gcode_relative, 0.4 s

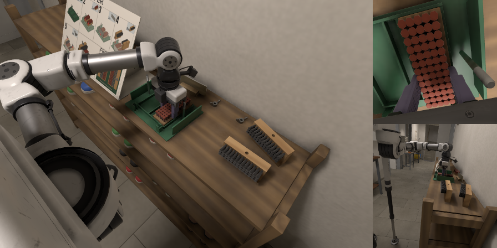R 610 167 40, 0 2 -100, -5 -100 -2, 43. Base. Camera 265 -187 595, 48 38 -79, 66 -75 4

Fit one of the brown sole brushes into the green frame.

G91 G1 X-0.8 Y-9.9 Z0.0 A-0.3 B-0.2 C-0.3 S33.3
